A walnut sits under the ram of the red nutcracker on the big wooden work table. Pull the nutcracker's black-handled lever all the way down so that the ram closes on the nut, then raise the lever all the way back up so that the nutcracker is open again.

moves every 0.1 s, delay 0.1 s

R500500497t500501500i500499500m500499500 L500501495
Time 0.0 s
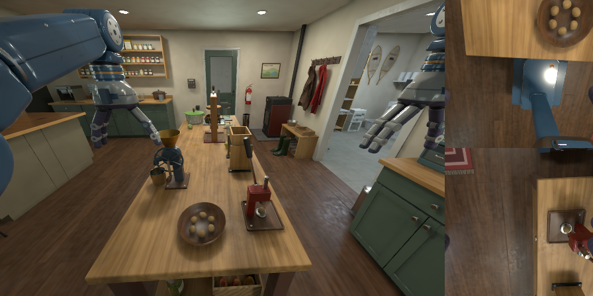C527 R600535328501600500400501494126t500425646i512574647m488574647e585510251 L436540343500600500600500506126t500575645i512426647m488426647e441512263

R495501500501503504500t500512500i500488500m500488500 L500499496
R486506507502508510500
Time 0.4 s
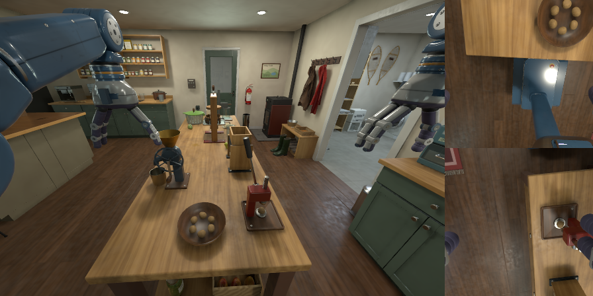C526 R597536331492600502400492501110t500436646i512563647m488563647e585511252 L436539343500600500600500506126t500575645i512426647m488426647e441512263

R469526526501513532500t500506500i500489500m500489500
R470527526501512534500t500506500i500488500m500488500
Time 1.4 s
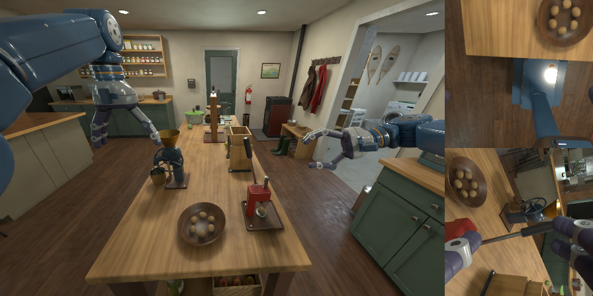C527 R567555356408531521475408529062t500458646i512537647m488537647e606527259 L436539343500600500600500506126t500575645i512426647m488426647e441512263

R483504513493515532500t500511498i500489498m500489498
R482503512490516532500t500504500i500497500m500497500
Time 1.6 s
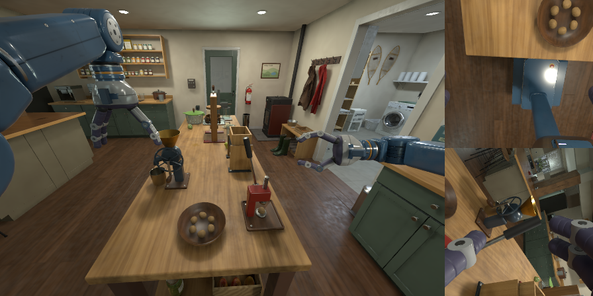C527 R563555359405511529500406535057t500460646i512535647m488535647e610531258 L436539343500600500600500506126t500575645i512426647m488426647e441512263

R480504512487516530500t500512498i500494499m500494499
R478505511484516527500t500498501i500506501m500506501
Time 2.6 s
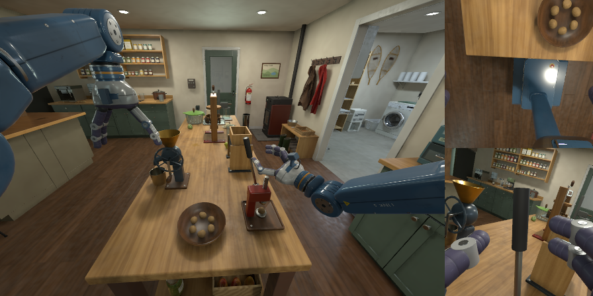C527 R535567371446493584581471550055t500464646i512535647m488535647e588516261 L436540343500600500600500506126t500575645i512426647m488426647e441512263

R496503500495511502500
hold
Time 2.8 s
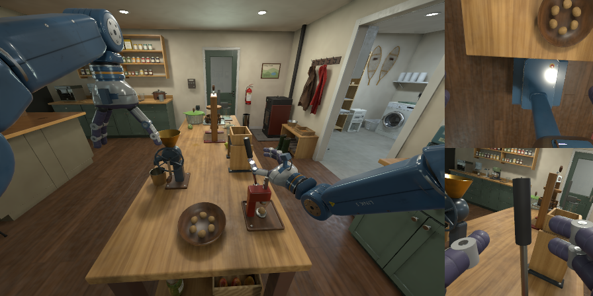C526 R533569372455497589587475543055t500464646i512535647m488535647e575511261 L436540343500600500600500506126t500575645i512426647m488426647e441512263

hold
hold
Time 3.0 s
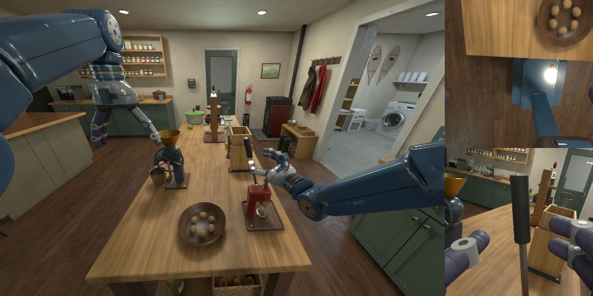C526 R533569372457498590588476541055t500464646i512535647m488535647e569509261 L436540343500600500600500506126t500575645i512426647m488426647e441512263

hold
hold
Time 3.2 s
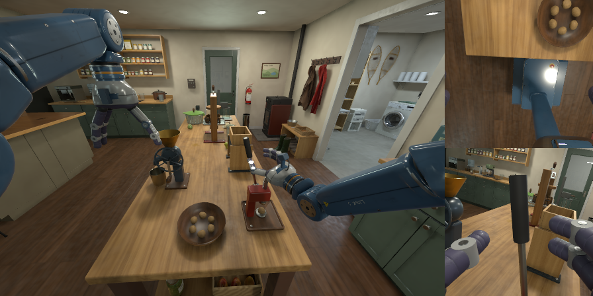C527 R533569372457498590588476541055t500464646i512535647m488535647e569509261 L436539343500600500600500506126t500575645i512426647m488426647e440512263

R501497497
R502497496
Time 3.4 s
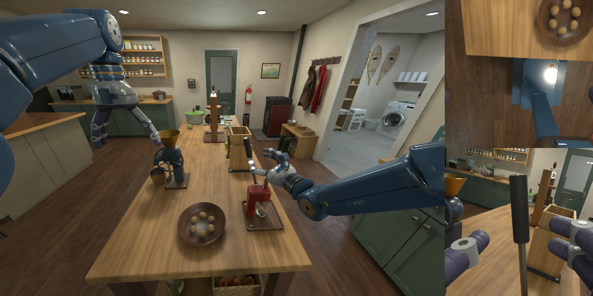C526 R533569372457498590588476541055t500464646i512535647m488535647e569509261 L436540343500600500600500506126t500575645i512426647m488426647e441512263

hold
hold
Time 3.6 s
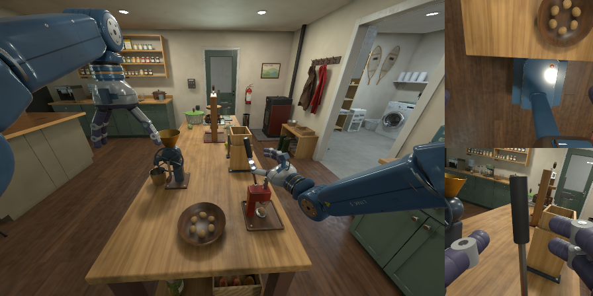C527 R533569371457498590588476541055t500464646i512535647m488535647e570509260 L436540343500600500600500506126t500575645i512426647m488426647e441512263

hold
R495497511t500504500i500496500m500496500
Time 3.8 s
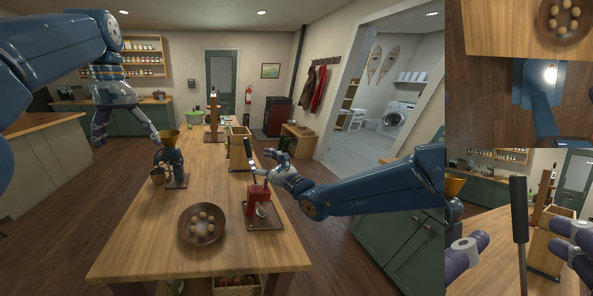C526 R533569371457498590588476541055t500464646i512535647m488535647e570509260 L436539343500600500600500506126t500575645i512426647m488426647e441512263

R489496524t500505500i500495500m500495500
R485497531t500505500i500495500m500495500
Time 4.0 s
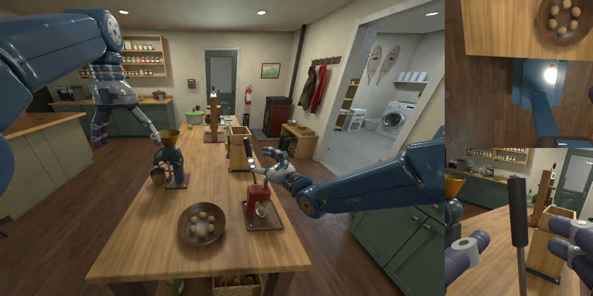C526 R532568375457498590588476541052t500465646i512534647m488534647e568509262 L436539343500600500600500506126t500575645i512426647m488426647e440512263

R484497530t500505500i500495500m500495500
R488497524501501500500t500506500i500495500m500495500
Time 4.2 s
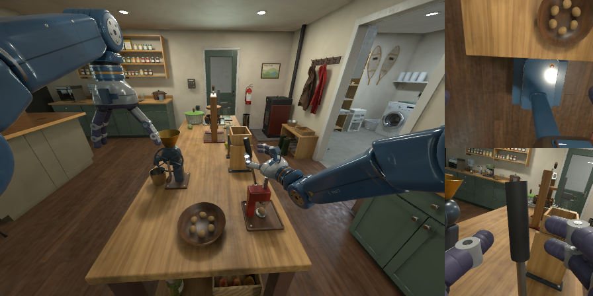C527 R529568382457498590588476541046t500468646i512531647m488531647e561510266 L436540343500600500600500506126t500575645i512426647m488426647e441512263

R492497516t500506500i500495500m500495500
R496498510t500506500i500495500m500495500
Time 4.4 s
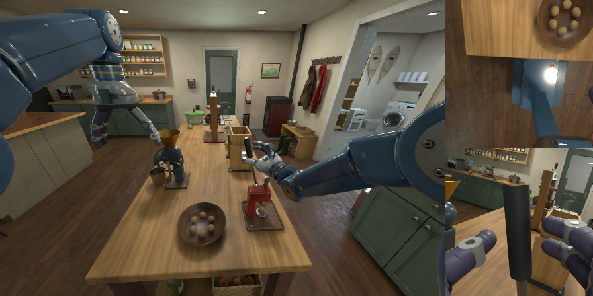C527 R526567386457497590588476541040t500472646i512528647m488528647e556512269 L436540343500600500600500506126t500575645i512426647m488426647e441512263

R497498505t500506500i500495500m500495500
R498498502t500506500i500495500m500495500
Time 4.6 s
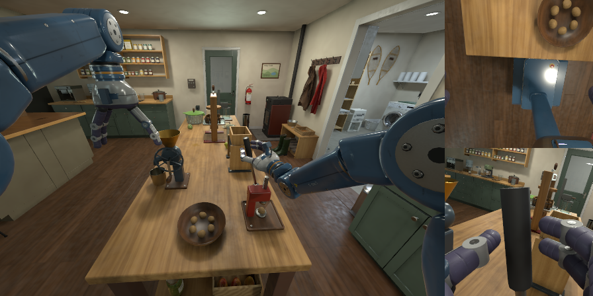C526 R525567389458497590588476541034t500475646i512526647m488526647e554513271 L436539343500600500600500506126t500575645i512426647m488426647e441512263

Rt500506500i500495500m500495500
R500499498t500506500i500495500m500495500
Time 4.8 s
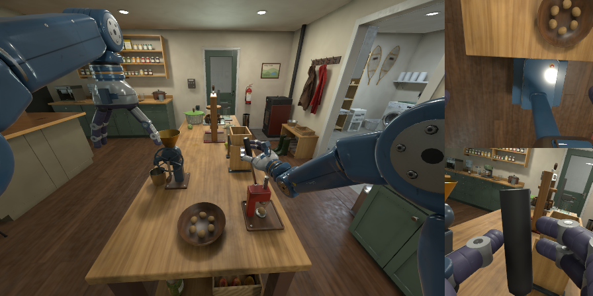C527 R525567389458497591588476541027t500479646i512523647m488523647e553513271 L436540343500600500600500506126t500575645i512426647m488426647e441512263

Rt500506500i500495500m500495500
Rt500506500i500495500m500495500
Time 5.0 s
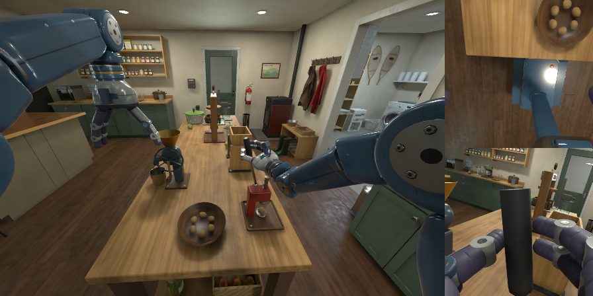C527 R525567389458497591588476541021t500482646i512520647m488520647e553513271 L436540343500600500600500506126t500575645i512426647m488426647e441512263

Rt500501500i500495500m500495500
R501498498t500500499i500495500m500495500
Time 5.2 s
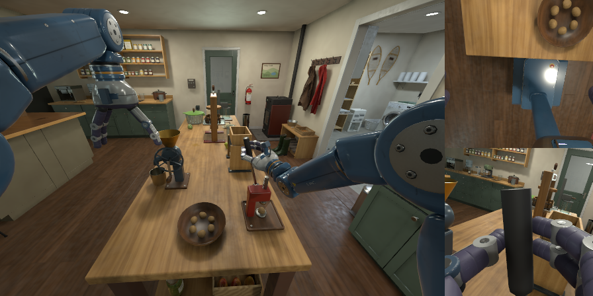C526 R525567389458497591588476541017t500484646i512517647m488517647e553513272 L436539343500600500600500506126t500575645i512426647m488426647e441512263

R507497499499500503500i500499500m500495500
R513496499499501506500m500495500
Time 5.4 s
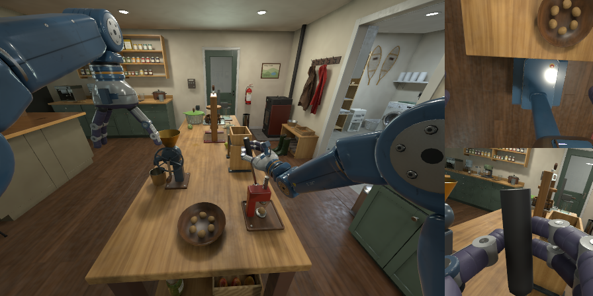C527 R525567389458497591588476541016t500482646i512516647m488515647e554513271 L436540343500600500600500506126t500575645i512426647m488426647e441512263

R522495499499503511500m500494500
R529495499498504515500m500497500
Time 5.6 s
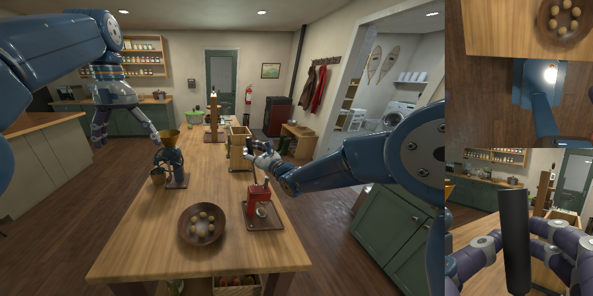C527 R528567390459496591590481540016t500481646i512516647m488512647e556513271 L436540343500600500600500506126t500575645i512426647m488426647e441512263

R535496499497504517500t500512496i500491497m500493497
R538498500497504519500t500523489i500483493m500485492
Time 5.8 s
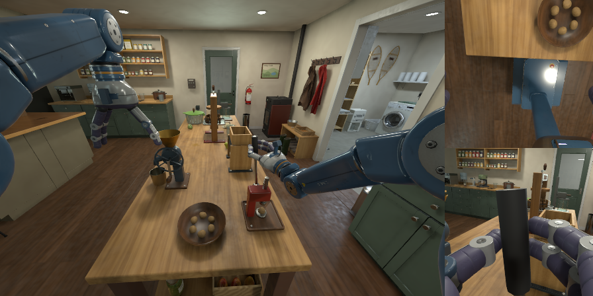C527 R534566390462493592592492538016t500480646i512516647m488511648e561514272 L436540343500600500600500506126t500575645i512426647m488426647e441512263

R539501500497504519500t500531483i500477489m500478488
R539504499496504520500t500529484i500479490
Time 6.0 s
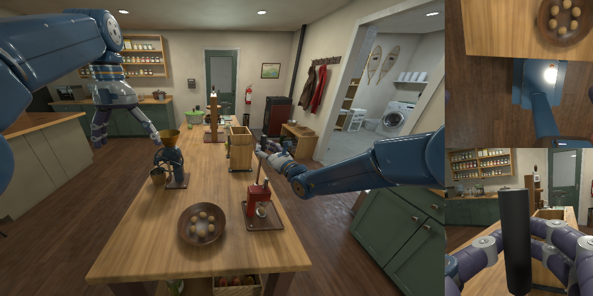C527 R542565391465490593593506535010t500484645i512513646m488511647e569515272 L436540343500600500600500506126t500575645i512426647m488426647e441512263

R539507497496504520500t500524487i500478489m500478488
R538509494496504519500t500518491i500478490m500478489
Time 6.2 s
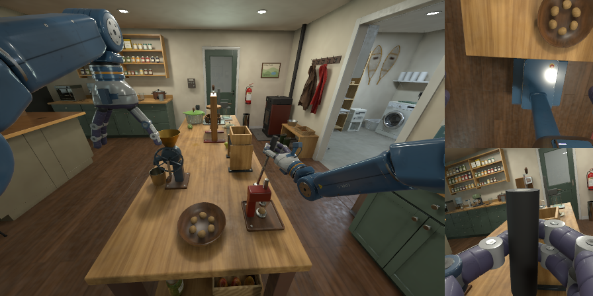C527 R550567391469488594592520533000t500493641i512510645m488508645e576517271 L436540342500600499600500506126t500575645i512426647m488426647e441512262

R538511492495504519500
R537514491495503519500
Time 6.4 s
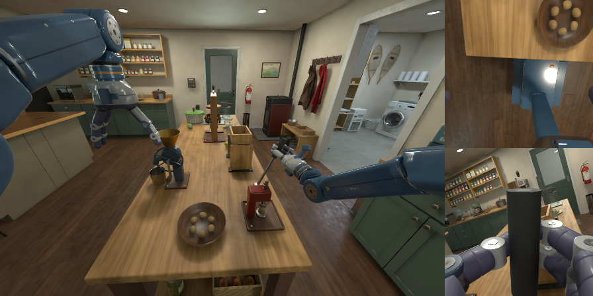C527 R557569392473487596590533530000t500493641i512508645m488506645e583520271 L436540342500600499600500506126t500575645i512426647m488426647e441512262

R535516491495503519500
R534518490494503519500t500519489i500484492m500483491
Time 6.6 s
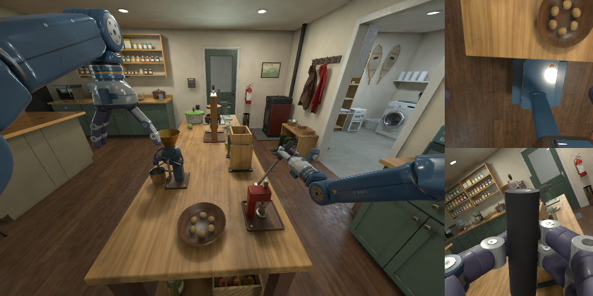C527 R564572393477487596585546527000t500493642i512507644m488505645e589523271 L436540342500600499600500506126t500575645i512426647m488426647e441512262

R532520490494503520500
R530522489495502520500
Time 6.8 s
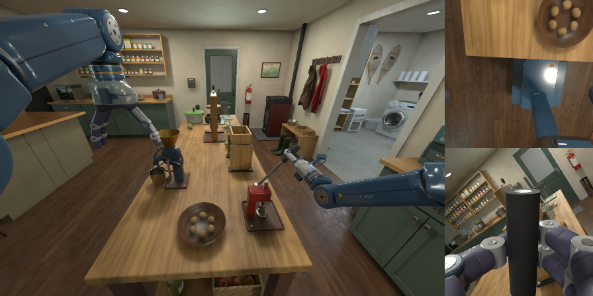C527 R571576393480488597578558523000t500493642i512507644m488505645e595526271 L436540342500600499600500506126t500575645i512426647m488426647e441512262

R529524489496501520500
R528526489497501520500
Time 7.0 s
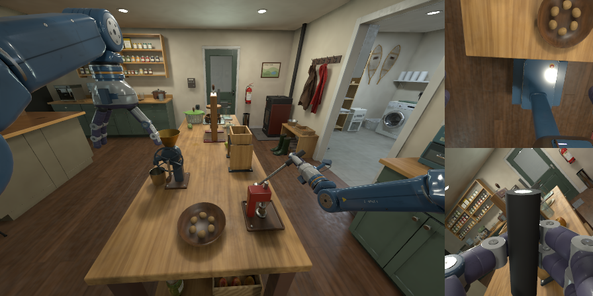C527 R578583393483488598566572520000t500494641i512507644m488505645e601533272 L436540342500600499600500506126t500575645i512426647m488426647e441512262

R525528489498501520500
R523529489498501520500
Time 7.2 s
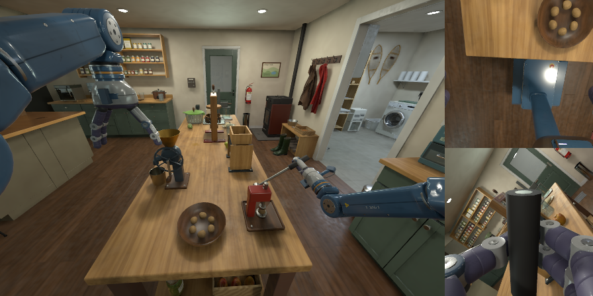C527 R582587394485488598558579519000t500494641i512507644m488505645e603535273 L436540342500600499600500506126t500575645i512426647m488426647e441512261

R521531489498500520500
R519532489499500520500
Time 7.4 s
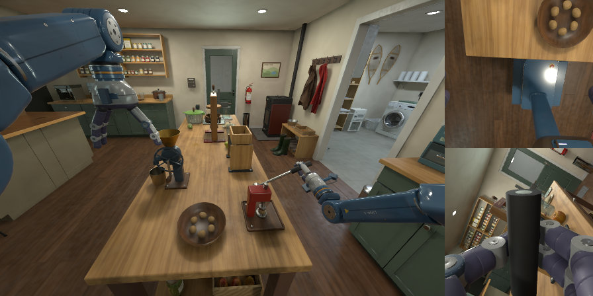C527 R586594394487487598546587518000t500494641i512507644m488505645e604539276 L436540342500600499600500506126t500575645i512426647m488426647e441512262

R516535488498500520500
R518546488496500521500
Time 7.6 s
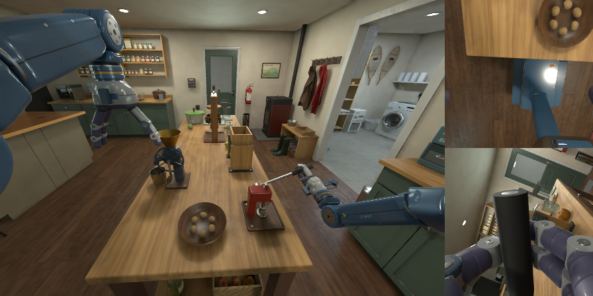C527 R589597395488483598535592520000t500486644i512502643m488501644e606543281 L437540342500600500600500506126t500575645i512426647m488426647e443512263

R516548489498499521500
R509539488499500521500
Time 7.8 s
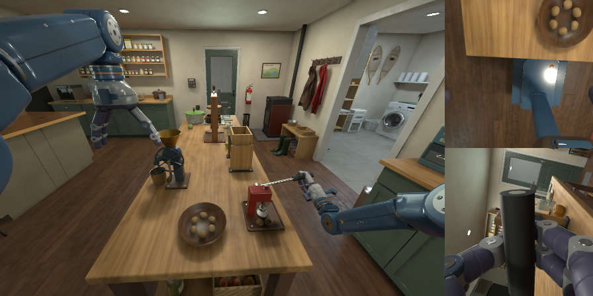C527 R591608394490486598520597516000t500492643i512505644m488504645e603548283 L436540342500600499600500506126t500575645i512426647m488426647e441512261

R504529487499501518500t500521488i500484492m500482491
R502526487499501516500
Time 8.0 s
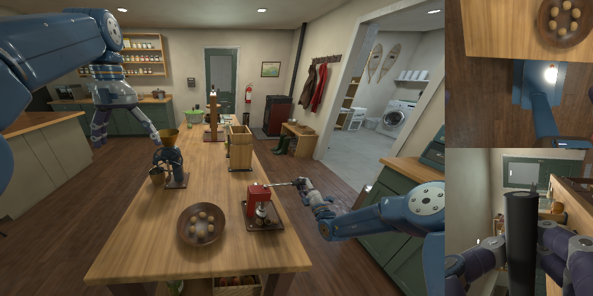C527 R593615394493485599506599516000t500493642i512505644m488504645e601553288 L436540342500600499600500506126t500575645i512426647m488426647e441512261

R502525487499500514500
R501521488499500511500
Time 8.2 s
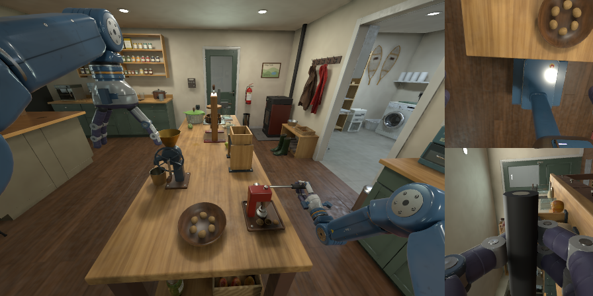C527 R593621395495485599496599515000t500493643i512505645m488504645e598557292 L436540342500600500600500506126t500575645i512426647m488426647e441512262

R500515488499500508500
R500514487498500506500
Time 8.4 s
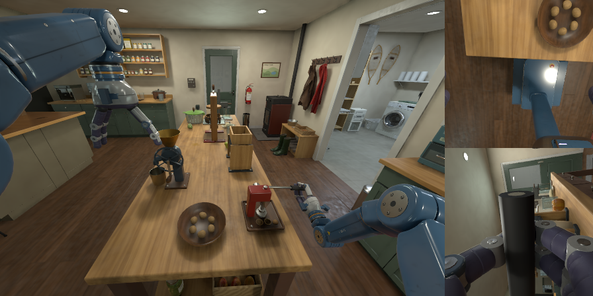C527 R593623395496484599489598516000t500491643i512503644m488503645e596559294 L436540342500600500600500506126t500575645i512426647m488426647e441512262

R500514488
R501514488t500524486
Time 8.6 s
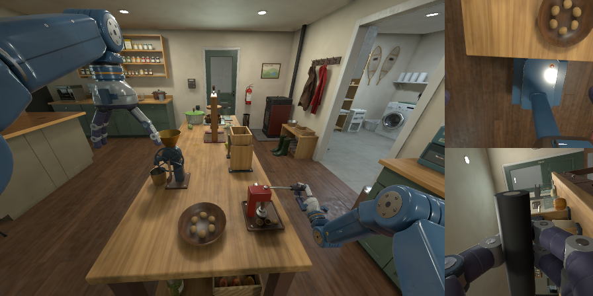C527 R593623396496483599486598516000t500490644i512502644m488502645e595561296 L436540343500600500600500506126t500575645i512426647m488426647e441512263

hold
hold
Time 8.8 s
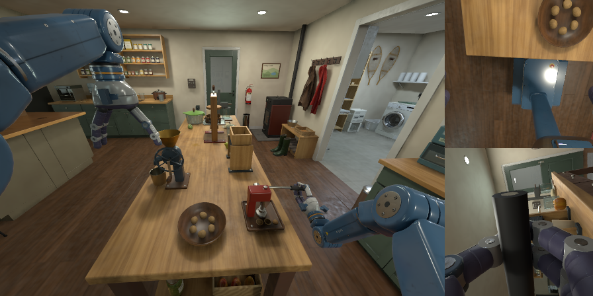C527 R593624396496483599486598516000t500489644i512501644m488501645e595561296 L436540343500600500600500506126t500575645i512426647m488426647e441512263

R502501487498500495500
R503488487499500488500
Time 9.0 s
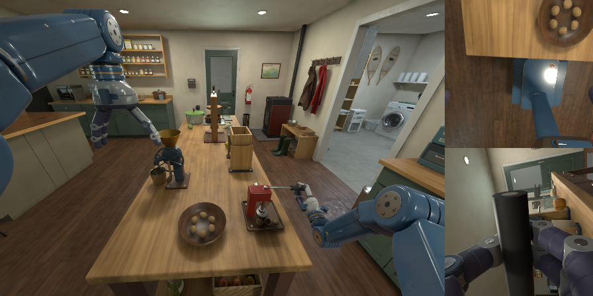C527 R593623396496484599487598516000t500489644i512501644m488501645e595561296 L436540343500600500600500506126t500575645i512426647m488426647e442512263

R502469487501500480500
R499450487502500474500
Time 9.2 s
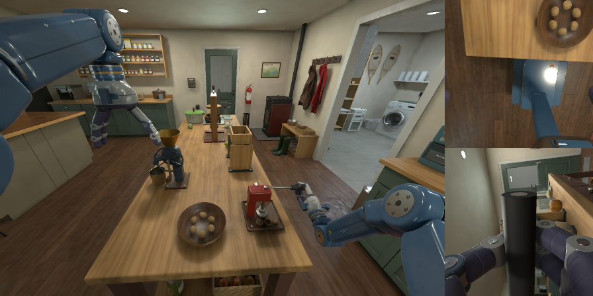C527 R593621394495485599497599515000t500493643i512504645m488503645e597558293 L436540342500600499600500506126t500575645i512426647m488426647e441512261

R494444487502500472500
R489444486502499471500
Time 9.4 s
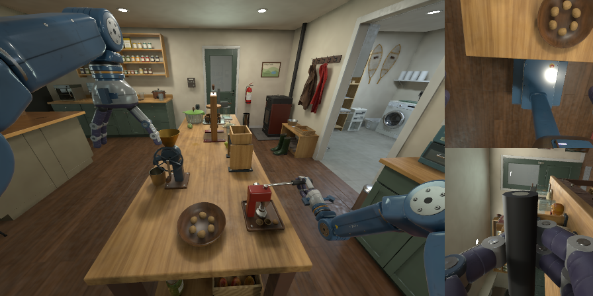C527 R592610394492485599516597516000t500493643i512504645m488503645e601552288 L436540342500600499600500506126t500575645i512426647m488426647e441512262

R483448486502499471500
R478449486502500470500
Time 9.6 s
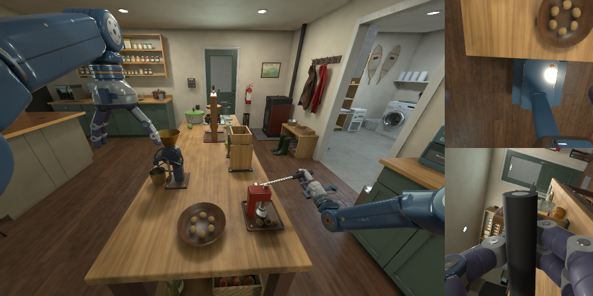C527 R589600394489486598535592517000t500493643i512504645m488503645e603546282 L436540342500600499600500506126t500575645i512426647m488426647e441512262

R472451485502500470500
R467453485502499470500
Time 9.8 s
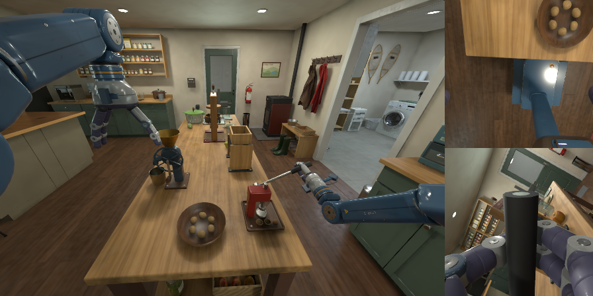C527 R584590394486488598553583518000t500493643i512504645m488503645e604539276 L436540342500600499600500506126t500575645i512426647m488426647e441512261

R462458485504498470500
R459462485507498471500
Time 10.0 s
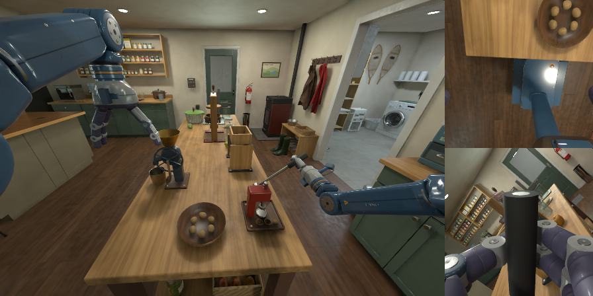C527 R577581393484489598569570519000t500493643i512505645m488503645e601533273 L436540342500600499600500506126t500575645i512426647m488426647e441512262

R456468485508497472500
R452472485508496471500
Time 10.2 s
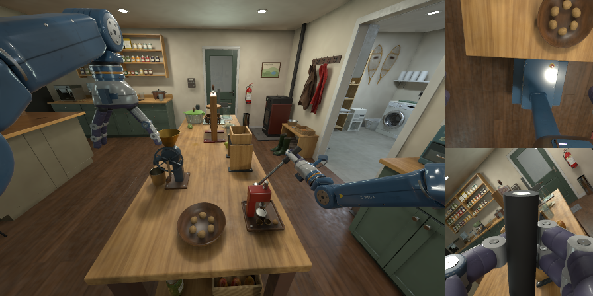C527 R569575393480488597581555523000t500494643i512505645m488503645e595527272 L436540342500600499600500506126t500575645i512426647m488426647e441512262

R449477485507495471500t500522487i500482491m500481490
R448483485507494472500
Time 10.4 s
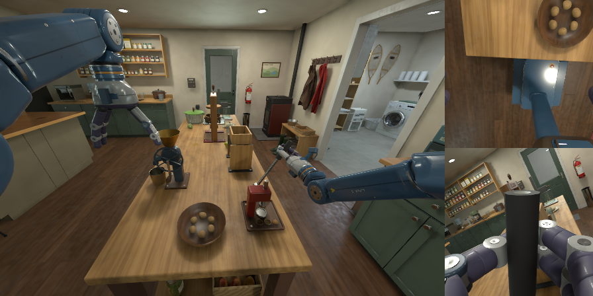C527 R559569393475487596589536528000t500494643i512505645m488503645e587522271 L436540342500600499600500506126t500575645i512426647m488426647e441512262

R447489485506494472500
R447494485506494472500
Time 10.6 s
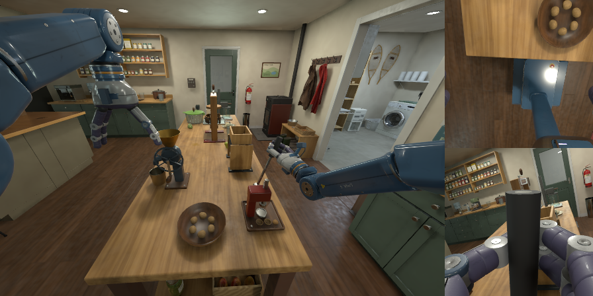C527 R549566392469488594593518532000t500496642i512505645m488503645e579518271 L436540342500600499600500506126t500575645i512426647m488426647e441512262

R452499485505494474500
R461502485504495479500
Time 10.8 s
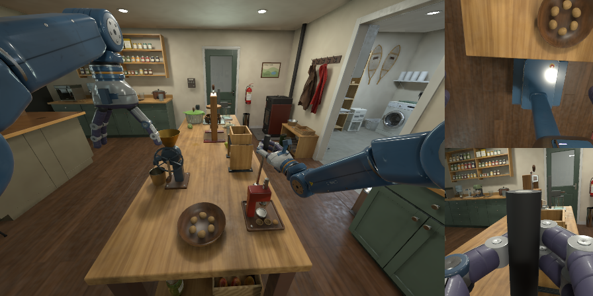C527 R538565392464491593593499536000t500496642i512505645m488502645e568515271 L436540342500600499600500506126t500575645i512426647m488426647e441512262

R472503486503496484500
R480503486502497488500
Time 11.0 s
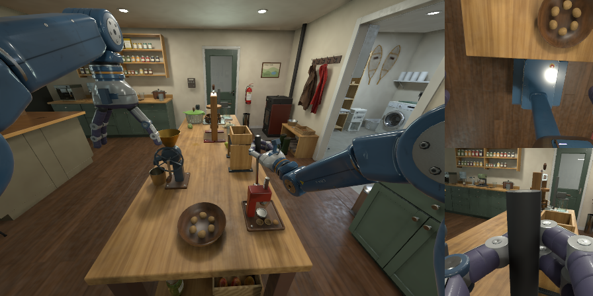C527 R531566391461494592591486538000t500496642i512505645m488502645e561514271 L436540342500600499600500506126t500575645i512426647m488426647e441512262

R487503487501497492500
R492502487501498495500
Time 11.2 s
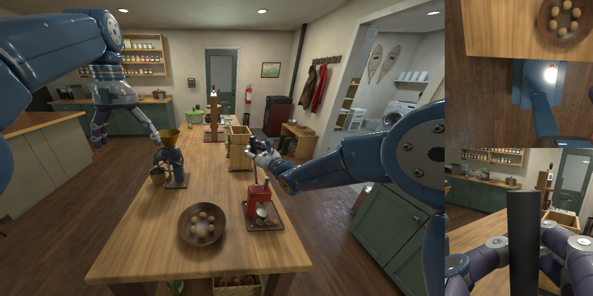C527 R527566391459496591589479540000t500496642i512505645m488502645e556513271 L436540342500600499600500506126t500575645i512426647m488426647e441512262

hold
hold
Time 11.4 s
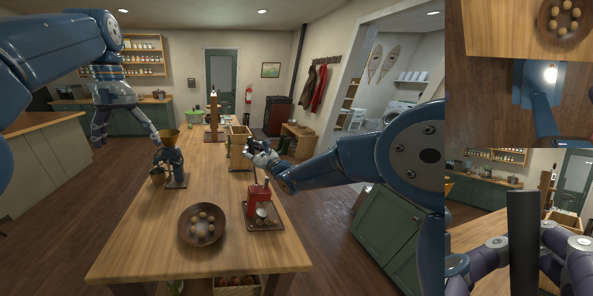C527 R525567391458497591588477540000t500496642i512505645m488502645e554514271 L436540342500600499600500506126t500575645i512426647m488426647e441512262

hold
R502500486t500516491i500485493m500486493
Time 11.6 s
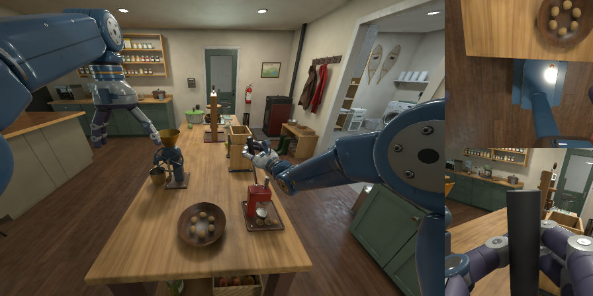C527 R525567391458497591588477540000t500496642i512505645m488502645e554514271 L436540342500600499600500506126t500575645i512426647m488426647e441512262

R502500485t500506497i500495498m500495498
R503500482t500499500i500501500m500501500
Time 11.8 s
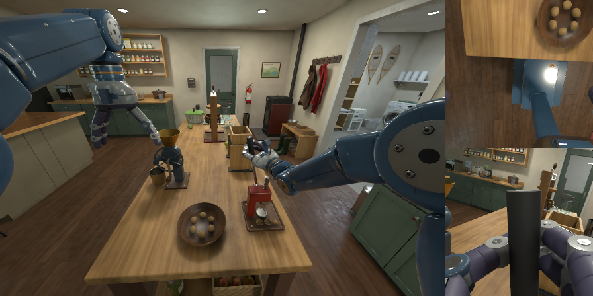C527 R525567390458497591588477541000t500496643i512506646m488502645e554513271 L436540342500600499600500506126t500575645i512426647m488426647e441512262

R505500478t500497500i500502500m500502500
R510500469500500499500t500495499i500501498m500502498
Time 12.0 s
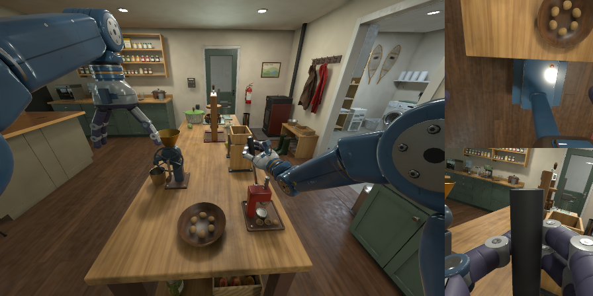C527 R526567389457497590588477541000t500495643i512512648m488508647e555513270 L436540342500600499600500506126t500575645i512426647m488426647e441512261

R514499459t500480501i500511497m500514497
R514499447t500468500i500518495m500519495
